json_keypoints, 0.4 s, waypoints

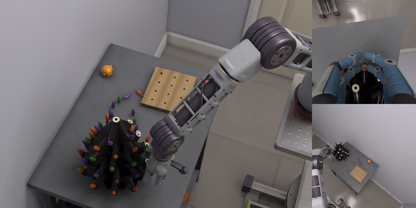R 718 471 83, 9 -2 -100, 11 99 -1, 5, tips 18 -12 146, 18 9 146, -18 14 146, -18 -14 146. Camera 486 1271 1545, 18 -58 -79, -93 -35 4
{"arm": {"points": [707.8, 473.2, 202.3, 716.9, 459.0, 82.9, 719.5, 483.5, 82.7], "thumb": [18.4, -11.7, 145.8], "index": [18.4, 9.0, 146.0], "middle": [-18.4, 14.4, 145.9], "ring": [-18.4, -13.5, 145.9]}}

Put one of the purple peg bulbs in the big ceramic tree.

{"arm": {"points": [706.9, 473.0, 204.3, 714.8, 447.8, 85.0, 719.7, 494.1, 84.6], "thumb": [18.4, -21.4, 146.5], "index": [18.4, 20.8, 146.6], "middle": [-18.4, 19.6, 146.1], "ring": [-18.4, -20.5, 146.9]}}
